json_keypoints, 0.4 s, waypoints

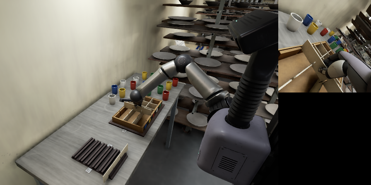R 547 -283 74, 9 -11 -99, 26 -96 13, 0, tips 13 37 103, 18 50 105, 3 47 103, -10 46 101. Base. Camera 150 493 696, 38 -77 -50, -89 -46 4
{"arm": {"points": [536.9, -270.0, 193.2, 544.8, -273.8, 73.1, 550.1, -293.0, 75.7], "thumb": [13.4, 37.0, 103.2], "index": [17.6, 50.4, 105.3], "middle": [3.2, 46.7, 102.7], "ring": [-10.1, 46.3, 100.9]}, "base": [0.0, 0.0, 0.000]}

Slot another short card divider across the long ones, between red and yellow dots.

{"arm": {"points": [536.2, -269.1, 177.3, 544.1, -273.1, 57.2, 549.3, -292.2, 59.8], "thumb": [13.6, 43.9, 100.6], "index": [17.5, 47.4, 104.5], "middle": [3.5, 44.4, 102.2]}, "base": [-0.1, -0.2, 0.000]}
